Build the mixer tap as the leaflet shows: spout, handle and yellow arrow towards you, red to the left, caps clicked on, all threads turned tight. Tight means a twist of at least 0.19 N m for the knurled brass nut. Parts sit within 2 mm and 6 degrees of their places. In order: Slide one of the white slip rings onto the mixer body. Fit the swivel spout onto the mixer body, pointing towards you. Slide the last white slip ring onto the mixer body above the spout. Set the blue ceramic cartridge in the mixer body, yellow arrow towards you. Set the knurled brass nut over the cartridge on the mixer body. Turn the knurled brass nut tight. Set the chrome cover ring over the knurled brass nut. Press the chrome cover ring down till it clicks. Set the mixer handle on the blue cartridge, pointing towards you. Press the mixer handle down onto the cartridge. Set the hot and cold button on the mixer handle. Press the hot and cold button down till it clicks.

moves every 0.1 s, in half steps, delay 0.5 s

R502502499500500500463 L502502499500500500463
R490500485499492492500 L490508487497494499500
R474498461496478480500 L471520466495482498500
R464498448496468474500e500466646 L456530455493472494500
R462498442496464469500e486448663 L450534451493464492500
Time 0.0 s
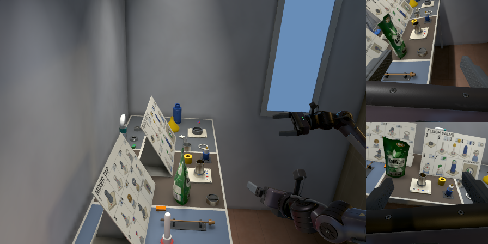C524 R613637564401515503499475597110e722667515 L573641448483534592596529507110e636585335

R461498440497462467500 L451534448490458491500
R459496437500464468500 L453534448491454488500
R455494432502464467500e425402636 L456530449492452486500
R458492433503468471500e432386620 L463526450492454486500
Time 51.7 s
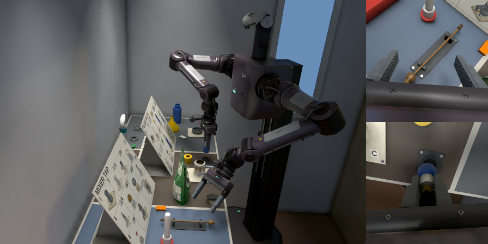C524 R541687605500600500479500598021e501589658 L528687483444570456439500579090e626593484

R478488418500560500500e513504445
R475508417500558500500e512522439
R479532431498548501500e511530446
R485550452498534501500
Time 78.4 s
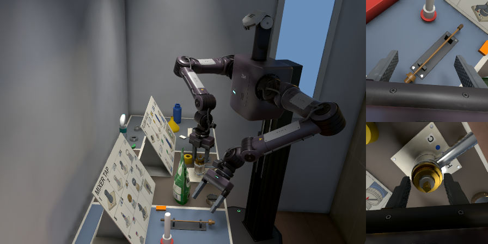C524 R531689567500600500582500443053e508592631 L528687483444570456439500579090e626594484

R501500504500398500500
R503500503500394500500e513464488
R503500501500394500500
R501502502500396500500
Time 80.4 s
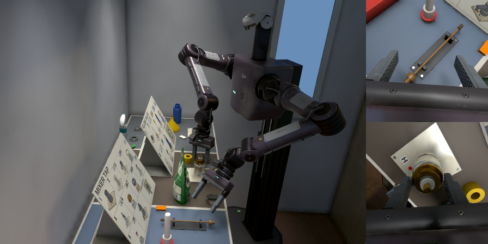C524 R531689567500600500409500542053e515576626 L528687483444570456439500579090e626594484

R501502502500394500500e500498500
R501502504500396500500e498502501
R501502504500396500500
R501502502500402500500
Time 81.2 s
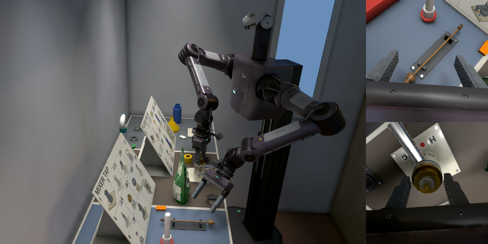C524 R531689567500600500462500408053e515576626 L528687483444570456439500579090e626594484

hold
hold
hold
hold
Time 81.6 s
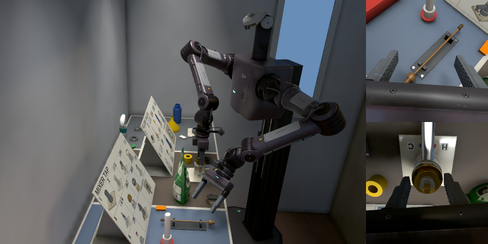C524 R531689567500600500508500400053e518572624 L528687483444570456439500579090e626594484

hold
hold
R501500502498500501495
hold
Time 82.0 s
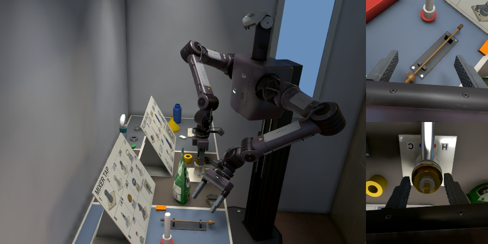C524 R531689567500600500508500400049e518572624 L528687483444570456439500579090e626594484

hold
R501500502498546501500
R501500502498592501500
R501500502499606498500
R501500502499606498500
R501500502498608501500
R501500502500608500500
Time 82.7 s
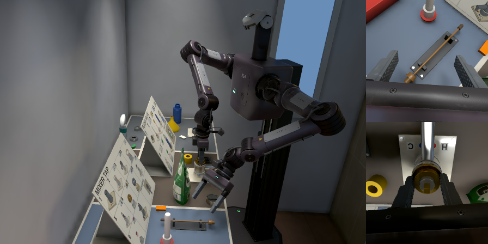C524 R531689567500600500508500400040e518572624 L528687483444570456439500579090e626594484

R501500502500608500500
R501500504500608500500
R501500504500608500500
R501500504500600500500
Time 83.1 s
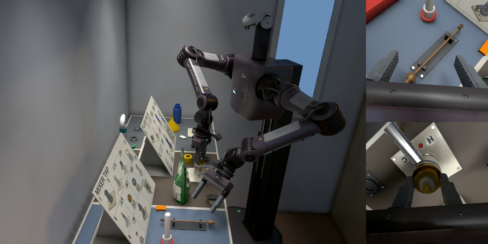C524 R531689567500600500437500422040e513580627 L528687483444570456439500579090e626594484

R501498504500562500500
hold
hold
R501498504500500500500
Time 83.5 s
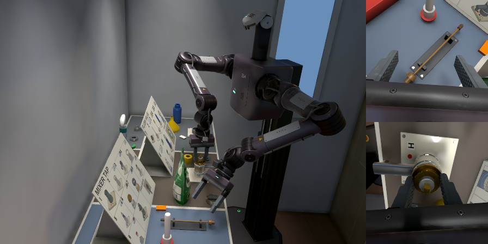C524 R531689567500600500400500494040e509588630 L528687483444570456439500579090e626594484

hold
R501498504500500500513
hold
hold
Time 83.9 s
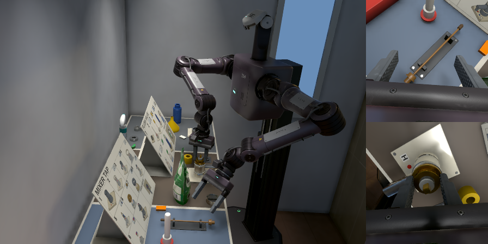C524 R531689567500600500409500541040e508592631 L528687483444570456439500579090e626594484

hold
R503500501
hold
R503502501500496500500
R501502504500484500500
R501502504500466500500
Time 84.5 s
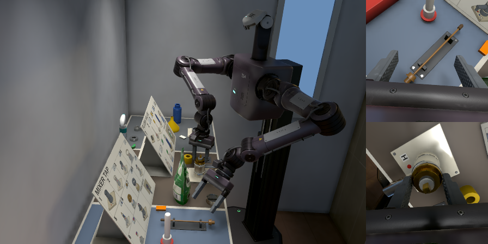C524 R531689567500600500409500542053e508592631 L528687483444570456439500579090e626594484

R501502502500438500500
R503502501500412500500
R503502501500402500500
R501500502498400501500
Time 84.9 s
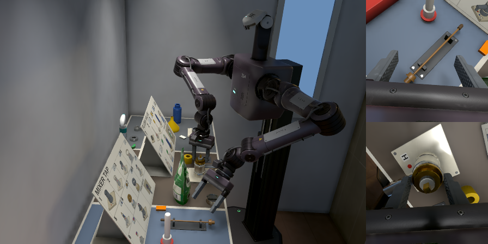C524 R531689567500600500408500539053e508592631 L528687483444570456439500579090e626594484

R501500504498400501500
R501502504500400500500
R501502502500400500500
R501500502500400500500
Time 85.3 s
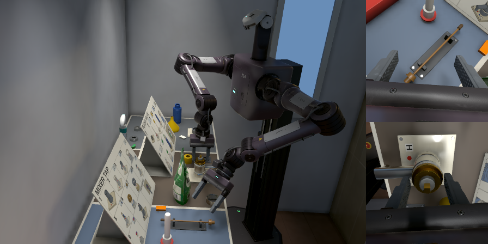C524 R531689567500600500401500487053e509588630 L528687483444570456439500579090e626594484

R501500504500400500500e522460485
R501502504500406500500
R501502502500442500500
R501500502
